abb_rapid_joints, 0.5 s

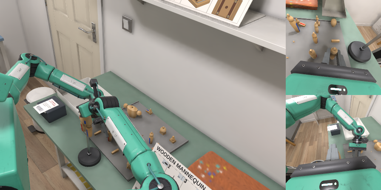R joints 93 11 -84 108 -70 39 -19, 384 229 1091, -28 80 -54, 94 33 0, 0. L joints 70 73 -96 104 -39 45 -89, 511 283 835, 8 -82 -57, -100 -10 0, 21. Torso joints 592. Base. Camera 247 -639 1795, 34 73 -60, 92 -39 5
T_ROB_R: MoveAbsJ [92.5,11.0,-84.4,108.1,-69.9,39.0,-19.1], vmax, fine, tool0;
T_ROB_R: g_MoveTo 0.0;
T_ROB_L: MoveAbsJ [70.3,72.7,-96.3,104.0,-39.4,44.9,-88.9], vmax, fine, tool0;
T_ROB_L: g_MoveTo 20.9;
Set_torso [591.7];
Set_base [0.0,0.0,0.0];

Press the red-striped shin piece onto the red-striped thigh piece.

T_ROB_R: MoveAbsJ [92.6,10.9,-84.4,108.1,-70.0,39.0,-19.1], vmax, fine, tool0;
T_ROB_R: g_MoveTo 1.0;
T_ROB_L: MoveAbsJ [73.2,78.2,-95.0,111.2,-42.4,46.4,-83.5], vmax, fine, tool0;
T_ROB_L: g_MoveTo 0.0;
Set_base [0.1,0.1,0.0];
